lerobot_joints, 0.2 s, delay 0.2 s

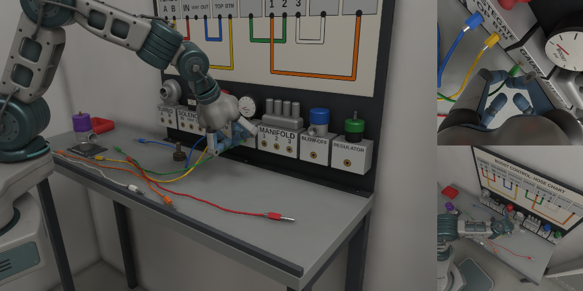R joints -39 76 22 103 -22 30 55, 639 -96 92, 49 4 -87, 22 -97 8, 20, tips 0 -19 161, 0 0 151, 0 20 124, -21 0 124. Torso joints 561. Base. Camera 61 -771 431, 57 74 -36, 78 -63 -5
{"j1.pos": -38.5, "j2.pos": 75.8, "j3.pos": 22.4, "j4.pos": 102.9, "j5.pos": -22.3, "j6.pos": 29.7, "j7.pos": 54.5, "grip.pos": 13, "thumb_x.pos": 0.0, "thumb_y.pos": -19.0, "thumb_z.pos": 160.7, "index_x.pos": 0.5, "index_y.pos": 0.0, "index_z.pos": 150.6, "middle_x.pos": 0.0, "middle_y.pos": 20.4, "middle_z.pos": 124.0, "ring_x.pos": -20.7, "ring_y.pos": 0.0, "ring_z.pos": 124.5, "t1.pos": 561.1, "forward.pos": 0.0, "left.pos": 0.0, "turn_left.pos": 0.0}

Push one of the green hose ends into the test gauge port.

{"j1.pos": -37.4, "j2.pos": 71.7, "j3.pos": 25.2, "j4.pos": 98.7, "j5.pos": -20.9, "j6.pos": 30.3, "j7.pos": 56.5, "grip.pos": 4, "thumb_x.pos": 0.0, "thumb_y.pos": -2.1, "thumb_z.pos": 153.8, "index_x.pos": 1.5, "index_y.pos": 0.0, "index_z.pos": 151.3, "middle_x.pos": 0.0, "middle_y.pos": 21.2, "middle_z.pos": 124.7, "ring_x.pos": -20.5, "ring_y.pos": 0.0, "ring_z.pos": 123.9, "t1.pos": 561.2, "forward.pos": 0.1, "left.pos": 0.0, "turn_left.pos": 0.0}
